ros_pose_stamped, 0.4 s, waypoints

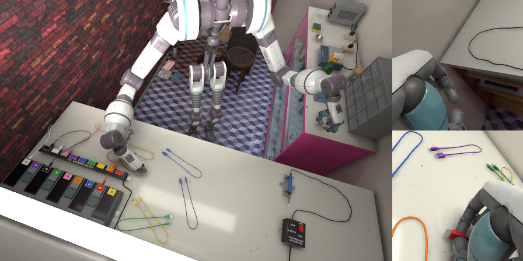R 577 -563 6, -6 8 -100, 88 47 -1, 0, tips 24 46 132, 28 69 135, 9 56 79. L 622 482 203, 0 1 -100, -94 -35 -1, 2, tips 24 -42 133, 27 -75 135, 9 -54 93. Base. Camera 1010 -382 1102, -48 15 -86, 22 97 5
right_pose: {position: {x: 0.5766, y: -0.5629, z: 0.0058}, orientation: {x: -0.513, y: -0.857, z: -0.018, w: 0.044}}
right_gripper: {position: 0.0000}
right_thumb: {thumb_x: 0.0241, thumb_y: 0.0463, thumb_z: 0.1322}
right_index: {index_x: 0.0280, index_y: 0.0686, index_z: 0.1348}
right_middle: {middle_x: 0.0086, middle_y: 0.0556, middle_z: 0.0785}
left_pose: {position: {x: 0.6215, y: 0.4816, z: 0.2027}, orientation: {x: -0.820, y: 0.572, z: 0.003, w: 0.006}}
left_gripper: {position: 0.0024}
left_thumb: {thumb_x: 0.0239, thumb_y: -0.0417, thumb_z: 0.1329}
left_index: {index_x: 0.0269, index_y: -0.0749, index_z: 0.1355}
left_middle: {middle_x: 0.0090, middle_y: -0.0540, middle_z: 0.0928}
base: {forward: 0.0000, left: 0.0000, turn_left: 0.000}

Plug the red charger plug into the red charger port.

right_pose: {position: {x: 0.5774, y: -0.5587, z: 0.0048}, orientation: {x: -0.471, y: -0.881, z: -0.019, w: 0.046}}
right_thumb: {thumb_x: 0.0255, thumb_y: 0.0562, thumb_z: 0.1275}
right_index: {index_x: 0.0288, index_y: 0.0601, index_z: 0.1296}
right_middle: {middle_x: 0.0086, middle_y: 0.0552, middle_z: 0.0792}
left_pose: {position: {x: 0.6212, y: 0.4819, z: 0.2021}, orientation: {x: -0.820, y: 0.572, z: 0.003, w: 0.006}}
left_gripper: {position: 0.0026}
left_thumb: {thumb_x: 0.0238, thumb_y: -0.0415, thumb_z: 0.1329}
left_index: {index_x: 0.0261, index_y: -0.0749, index_z: 0.1348}
left_middle: {middle_x: 0.0090, middle_y: -0.0540, middle_z: 0.0934}
base: {forward: 0.0000, left: -0.0001, turn_left: 0.000}
